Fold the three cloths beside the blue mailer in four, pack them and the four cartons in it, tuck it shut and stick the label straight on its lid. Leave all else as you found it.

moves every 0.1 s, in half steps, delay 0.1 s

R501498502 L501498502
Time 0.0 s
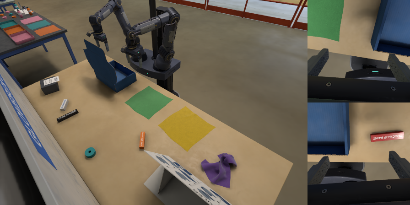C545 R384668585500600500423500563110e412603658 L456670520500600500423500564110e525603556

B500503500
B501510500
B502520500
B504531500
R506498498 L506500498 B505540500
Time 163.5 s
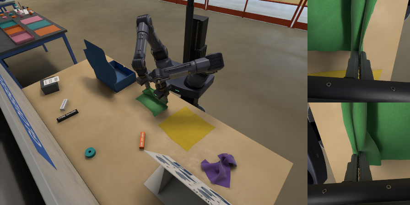C545 R479702492517597515426523437002e479607551 L509702457518597515574476563002e575629452

R515506520494500506500 L514506518494502506500
R521508525494500508500 L518508522492500509500
R521512527492500509500 L518512522492500509500
R523514526490500509500 L518514522492502509500
R522514529490500509500 L518514524492502509500
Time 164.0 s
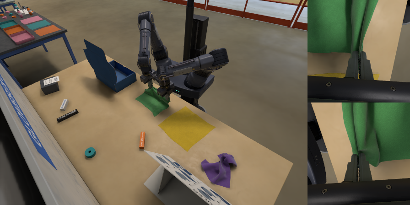C545 R485705497510599508425513435002e482604558 L513705462511599508576486563002e582624455

R522512529492500509500 L518512524492502509500
R523514526492500509500 L518514522491502511500
R521516525493500511500 L517514520491502511500
R521516525491500511500 L517516520492500509500
R523516526490500509500 L517516520490500509500
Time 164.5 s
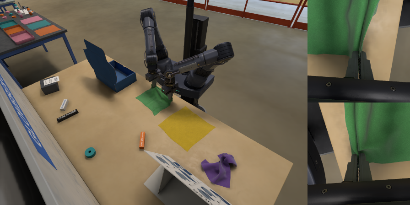C545 R490709503501600502424502435002e484602563 L518709467502600501578498563002e588620460

R523516524492500509500 L517516520491502511500
R519514521492500509500 L514514518493502511500
R517514520492500509500 L511514515492502509500
R511510515496500506500 L509510510496500506500
R507504508497500503500 L506504506497500503500
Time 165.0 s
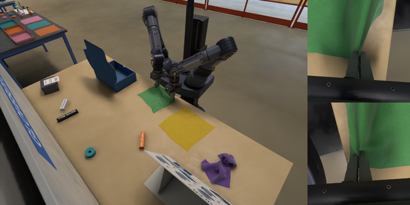C545 R495713509493600494424491435002e489600568 L521714471493600494578509562002e593616466

R504502505 L503502503
hold
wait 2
R501498502 L501496502
R501496502502500499500 L500494500
R498492501 L498492501501500497500
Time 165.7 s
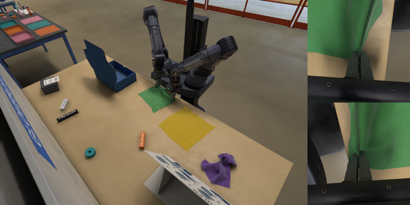C545 R496714509493600493424490435002e489600568 L522714471492599493578510562002e593615467

R498490501503502497500 L498490501504500494500
R496486499504502494500 L497486499504500494500e498510488
R495484497506500494500 L495482497504500494500
R493480498506500494500 L492480496506500492500
R491480497508502493500 L492478494508500491500
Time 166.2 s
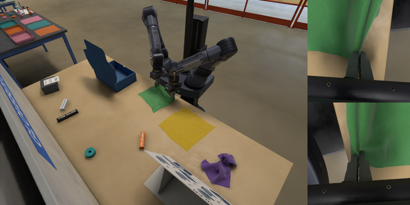C545 R495711509496600497424495435002e487600568 L521711471496600497578505562002e592617465

R489478493508502491500 L489476493508502491500
R487476492508502491500 L487476492508502491500
R484476490506502492500 L482478489506502492500
R482478489506502492500 L481478487505502490500
R479484488508504491500 L479482488505502490500
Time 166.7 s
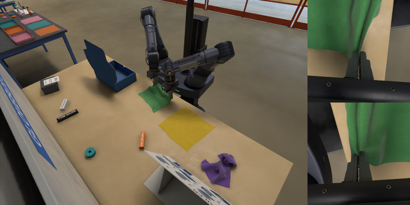C545 R491704506505600504423507437002e484601568 L517704468505600505579493561002e586620460

R479488488508504491500e498506480 L479488486506502492500
R477490487508502491500 L479492486508502491500
R477492487508502491500 L477492487506502492500
R476496485508504491500 L474494485506502492500
R477498487506504492500 L476498485505502490500
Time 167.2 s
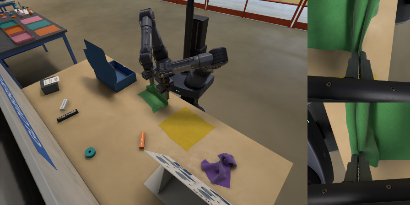C545 R485701502514598511422518440002e482603562 L510701464514598511579483558002e577626454

R477502487506504492500 L476502485505502490500
R477506487506504492500 L476506485506502492500
R479510486506502492500 L476510485506502492500
R479512488508502491500 L479512486506502492500
R479516488508504491500 L481514487506502492500
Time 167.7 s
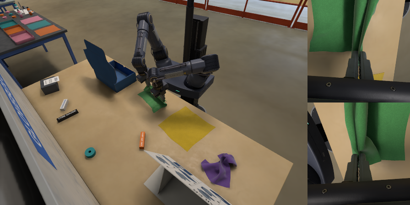C545 R479703498522596516422527444002e479606555 L504703460522596516579473556002e568631451

R482518489506504492500 L482518489506502492500
R484520490506502492500 L484520490506502492500
R487522492506502492500 L485522492506502492500
R490522495506502492500 L487522494505500490500
R492520496506500492500 L492522494505500490500
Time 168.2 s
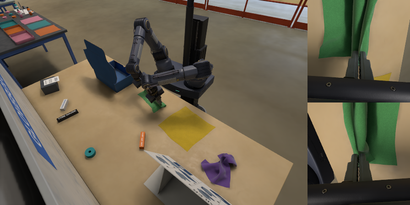C545 R474708495530593521423537448002e474611546 L499708456530593521577463552002e558639448

R493516498506500492500 L494518496506502492500
R495514497506502492500 L495516497504500494500
R497512499504502494500 L497512499503500495500
R498508501503500495500 L498508501503500495500
R501506502 L498504501
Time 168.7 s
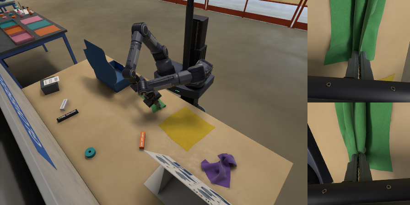C545 R472713494538589526426546451002e470617540 L497713455538589526574455550002e551645447

L501502502501500497500
R501500502 L503500501
hold
hold
hold
R501494502 L503494501499500503500
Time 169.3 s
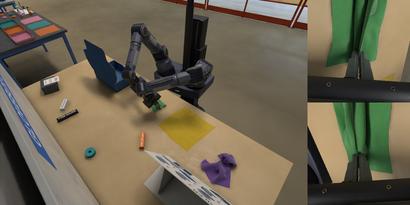C545 R472714494538589526426546451002e469617540 L497714455539588526573453550002e550646447

R501488502499500503500 L503488503497500503500
R503476503496498508500 L506478506496500506500e518488498
R504466505493496511500 L507468508493498511500
R503458503490496514500 L511458507490496514500
R503450501489496516500 L511450507489496516500
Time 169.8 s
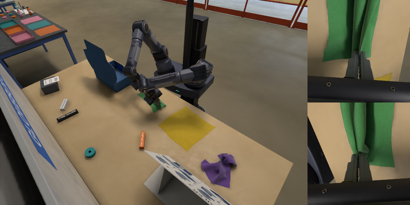C545 R472708494533592523425540448002e472613543 L498709456533592523575460552002e555642447

R503444501489496516500 L511446507487496517500
R502444499489496516500 L511444507489496516500
R501444497488494514500 L510444505490496514500
R501444496488492514500 L509444503490494514500
R500444494490494514500 L511444501490492514500
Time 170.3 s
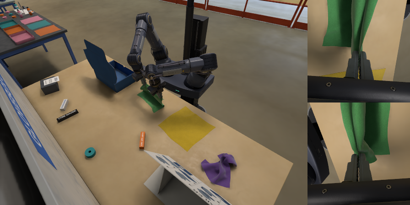C545 R473693493517598513423522440002e478606555 L500694457518598513578478559002e567630452

R501444491489494512500 L513444500490494514500
R501442489489492512500 L510442499489494512500e537472524
R501442491490492514500 L510442497489492512500e533478523
R503442491491494511500 L508442493490492509500
R503442491494494506500e513494506 L508442493494494506500
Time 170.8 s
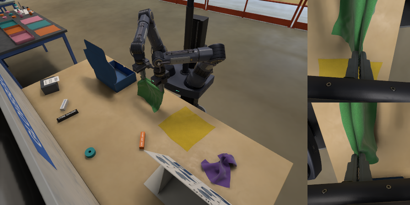C545 R473678490505600504425506434002e481603563 L503678456505600504575494566002e578621459

R500446487497494503500 L508442493495496504500
R501448485497496503500 L508444491495496504500
R502454487497496503500 L506452492497496503500
R501462489497496503500 L504462494499496503500
R499474492 L503474495
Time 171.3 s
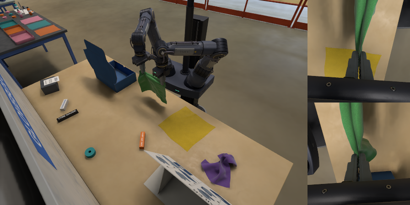C545 R473663486501600500428501430002e483602564 L505663454500600501572499569002e581616465

R499486496 L501484497498498501500
L502492499
hold
R501498504
hold
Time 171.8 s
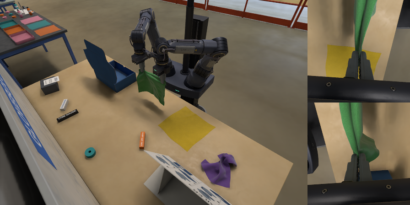C545 R473661485501600500428501430002e483602563 L505661453500600500572500570002e581616465

hold
R501500502501498502500
hold
hold
R501498502
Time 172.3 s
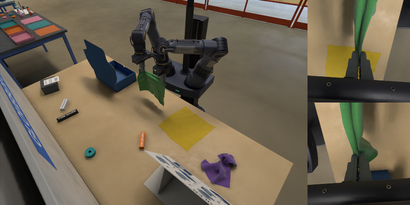C545 R473661485500600501429501430002e484602563 L505661453500600500572500570002e581616465

hold
hold
hold
hold
hold
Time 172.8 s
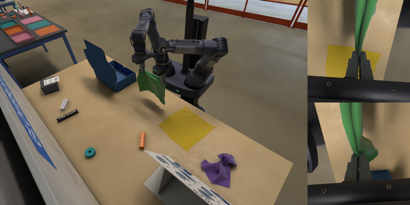C545 R473661485500600501429501430002e484602563 L505662453500600500572500570002e581616465

hold
hold
hold
hold
hold
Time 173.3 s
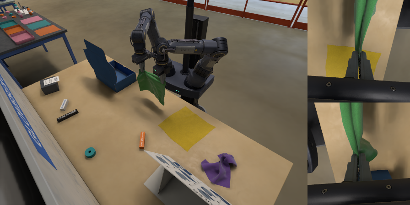C545 R473661485500600501429501430002e484602563 L505662453500600500572500570002e581616465

hold
hold
hold
hold
hold
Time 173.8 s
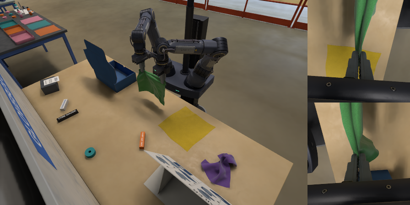C545 R473661485500600501429500430002e484602563 L505661453500600500572500570002e581616465

hold
hold
hold
hold
hold
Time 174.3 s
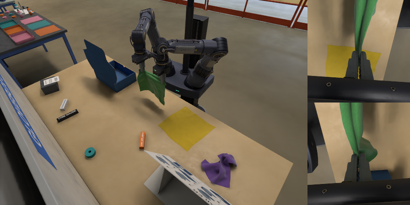C545 R473661485500600501429500430002e484602563 L505661453500600500572500570002e581616465

R498498501 L500498500
L497498499
R497498497498500501500 L495498497499500503500
R494498496 L494498496
R491498492499500503500 L494498494496500501500
R489498491497500503500 L489498491496500501500
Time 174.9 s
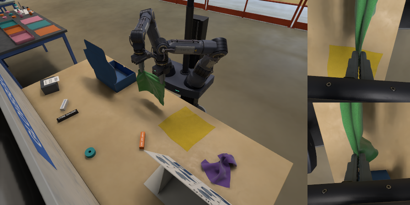C545 R472661484500600500429500430002e483602562 L504661452499600499571501570002e581616465

R486498488497500503500 L486498488497500503500
R485498486497500503500 L485498486497500503500
R482498483497500503500 L484498482497500503500
R479498482495500504500 L481496481495500504500
R479498480496500506500 L476496478496500506500
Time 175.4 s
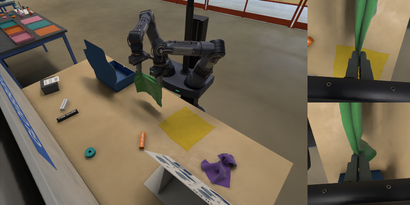C545 R466661479497600497429495430002e483604558 L499661447496600496571506570002e577617463

R475498476494500506500 L475498476496500506500
R472498473494500506500 L475498475494500506500
R470498474494500506500 L470498474494500506500
R470498472494500506500 L470498472494500506500e472516486
R469498470494500506500 L469498470494500506500e472518486
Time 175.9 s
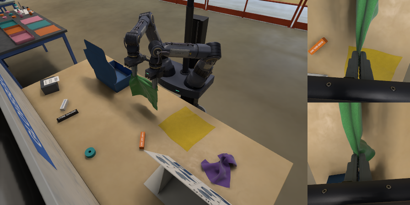C545 R459661472491599491429488430002e482606553 L491661439491599492571512569002e571620460

R469498470494500506500 L469498470494500506500
R469498470494500506500 L469498470494500506500
R467500469494500506500 L467500469492500507500
R464504466494500506500 L464502466492500507500
R463508464494500506500 L463506464494500506500
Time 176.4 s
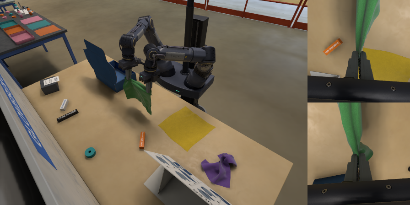C545 R450661463486598487430481431002e480608547 L483661431486598486570520568002e565623459

R465510463494500506500 L463510464494498506500
R469512468494500506500 L466512467494500506500
R475514476494500506500 L475512476493500504500
R488516489 L488514489495500504500
R501516502 L500518500
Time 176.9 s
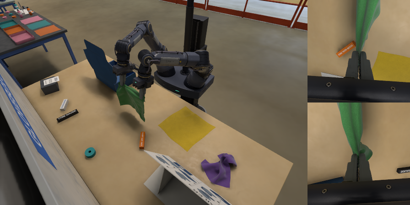C545 R442665455481597482431474432002e478613540 L474664423481596481569527567002e557628457

R514522517 L513524513500500500500
R525526525502500499500 L523526526504500499500e529500491
R529528531503500497500 L529526531503500497500e533498491
R528528529 L530528528503500497500
R526528529503500497500 L528528529505500496500
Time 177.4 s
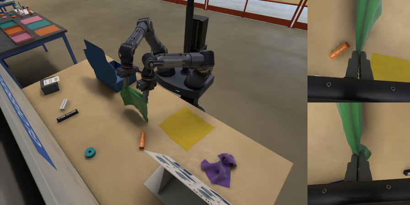C545 R447672460482597483431475432002e479610544 L479671427482597482569525568002e564627455

R526526529505500496500 L526526527505500496500
R526526527504500494500 L525526525503500497500
R525526525503500495500 L526526527504500494500
R526526527503500497500 L526526527
R523526526505500496500e509494508 L525528525503500497500
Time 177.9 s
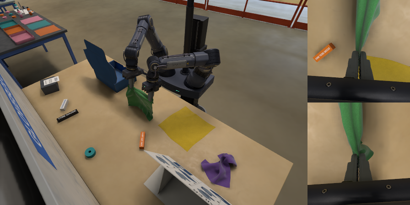C545 R454680467486598486430480431002e480608549 L486679434486598486570520569002e571625456

R523526526 L525528525505500496500
R523530524503500497500 L523528524505500496500
R521530525503500497500 L523530524503500497500
R522530522503500497500 L522530522503500497500
R523530524503500497500 L524530522503500495500
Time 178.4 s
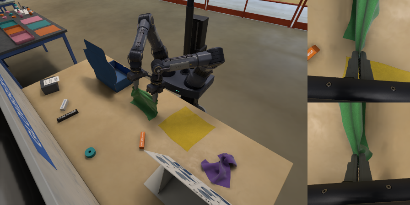C545 R460688473489599490430485430002e481606552 L492688440489599489570515569002e576624456

R521530525503500497500 L522530522503500497500
R521530525503500497500 L523532524503500497500e511506494
R522530522503500497500 L523530524503500497500
R523530524503500497500 L523530524503500497500
R523530524503500497500 L522530522503500497500
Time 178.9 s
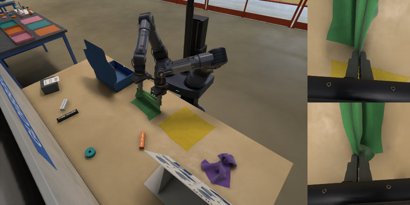C545 R466698479492599493429489430002e482605554 L499698447492599493571511570002e580624456

R523530524503500497500 L523528524503500497500
R523530524505500496500 L525528524503500495500
R523528524503500495500 L523528524503500497500
R521528525503500495500 L522528522503500497500
R520524523503500497500 L522524522503500497500
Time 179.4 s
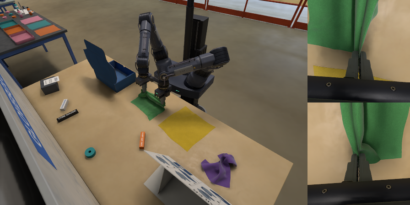C545 R472705485495600496429494430002e482605554 L504705452495600495571507570002e582624456

R519522521504500499500 L519522521503500497500
R517520520503500497500 L517520520503500497500
R514518518 L516518518503500497500
R514516517501500497500 L516516516
R513514515502500499500 L515514514501500497500
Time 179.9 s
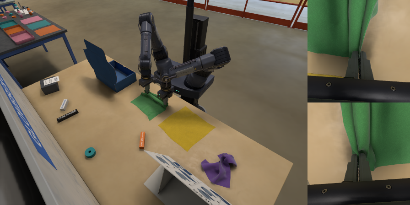C545 R477711490498600498429497430002e482605554 L509711457498600498571503570002e583624456

R511512513504500499500 L512512511501500497500
R508510512 L509510510
R508508510 L508508510501500497500
R506506506 L507504508
R504504505 L504504505
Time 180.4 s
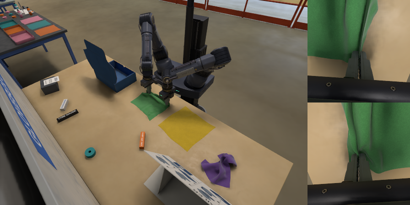C545 R479714492499600500429499430002e483605553 L511714460500600499571501570002e583624456

L503502503
R501498504499500498500
hold
hold
hold
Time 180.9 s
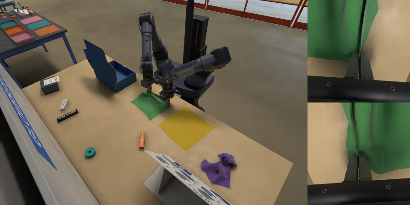C545 R480715493500600500429499430002e482605553 L512715460500600499571501570002e583624456

R498502501 L497502499
R495506497 L497504497e496512489
R494506496 L497506497
R495506497 L497506497
R497504499 L497504497
R497504499 L497502499
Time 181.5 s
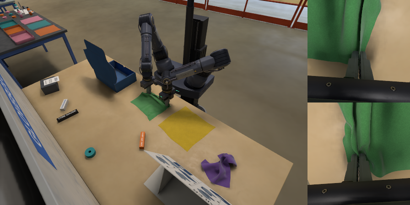C545 R479716492500600500429500430002e482606551 L511716459500600500571501570002e583626454

hold
L500500500
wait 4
R501502502 L501500502
hold
R499502503 L501502502
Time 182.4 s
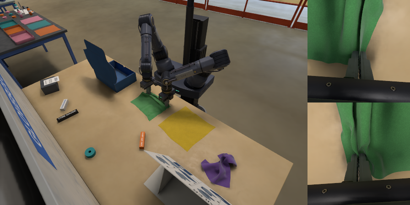C545 R478717491500600500429499430002e482607551 L511717458500600499571501570002e582626453

R501502504500500500510 L501502502500500500510
R504502505500500500508 L504500505500500500508
R504502507503500501512 L506500506500500500512
R505500509 L506500506
R506500506500500500514 L506500506500500500507
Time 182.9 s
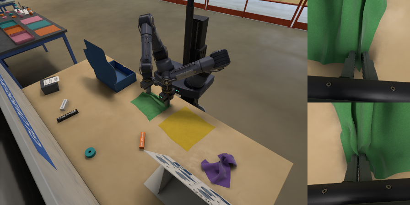C545 R479717492499600500429500430010e482606550 L511717459500600500571501570010e583626454

R506500506 L505500509
R506500506500500500505 L505502509500500500513
R504500507 L506502506
R504500507500500500505 L506502506500500500505
R506502506 L506502506
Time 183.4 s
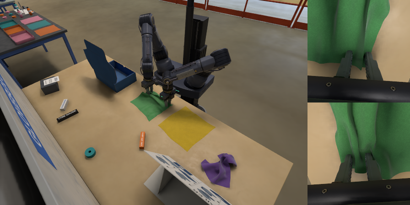C545 R480717493499600500429500430029e483606551 L513717460500600500571501570028e583625455

R507502508500500500504 L507502508500500500505
R507502508 L507500508
R504502507500500500505 L506502506500500500505
R504502507 L506502506
R506502506498500501505 L506502506500500500504
